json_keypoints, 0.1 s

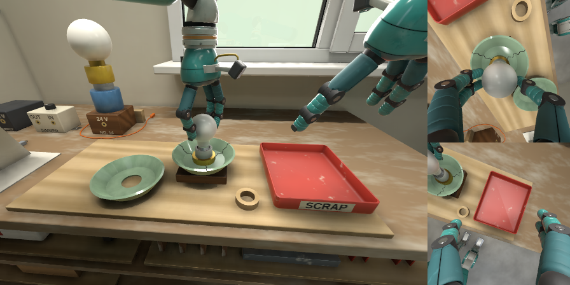R 472 -133 190, 40 10 -91, 45 -89 10, 126, tips 0 -75 146, 12 74 147, -12 74 147. L 534 95 124, 1 0 -100, -93 38 -1, 54, tips 0 38 146, 12 -33 147, -12 -33 147. Base. Head 9 29. Camera 196 15 277, 86 14 -49, 16 -99 0
{"right": {"points": [424.0, -145.9, 299.5, 438.8, -68.8, 183.0, 505.1, -198.2, 197.4], "thumb": [0.0, -75.0, 145.5], "index": [11.5, 73.7, 146.7], "middle": [-11.5, 73.7, 146.7]}, "left": {"points": [532.8, 94.2, 244.0, 499.6, 108.7, 123.7, 568.2, 80.7, 124.2], "thumb": [0.0, 38.1, 145.7], "index": [11.5, -33.4, 146.8], "middle": [-11.5, -32.8, 146.8]}, "base": [0.0, 0.0, 0.000], "head": [0.165, 0.510]}

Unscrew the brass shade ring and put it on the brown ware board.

{"right": {"points": [423.7, -145.8, 299.6, 438.5, -68.7, 183.1, 504.9, -198.1, 197.5], "thumb": [0.0, -74.9, 145.6], "index": [11.5, 73.6, 146.8], "middle": [-11.5, 73.6, 146.8]}, "left": {"points": [531.8, 94.0, 244.0, 506.4, 104.8, 123.8, 559.4, 84.3, 124.2], "thumb": [0.0, 17.1, 140.7], "index": [11.5, -21.4, 143.8], "middle": [-11.5, -20.8, 143.8]}, "base": [-0.1, 0.0, 0.000], "head": [0.167, 0.509]}
